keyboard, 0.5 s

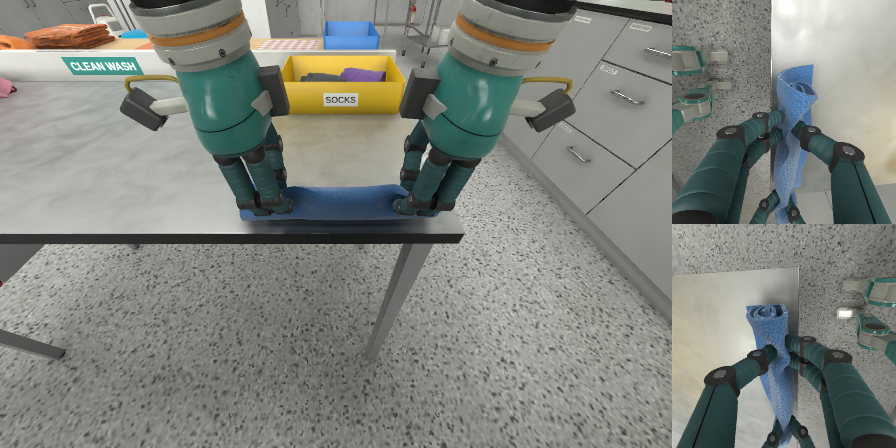R 88 185 211, -9 98 16, 0 16 -99, 5, tips 0 -15 146, 12 7 147, -12 7 148. L -69 184 210, 10 99 13, -1 -13 99, 6, tips 0 16 146, 12 -7 148, -12 -6 148. Base. Head 0 48. Camera 1037, 0 74 67, 100 0 0

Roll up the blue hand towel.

R> r4 w12 k20 e1 j1 x5 L> d1 r5 w15 k19 q1 l1 x6
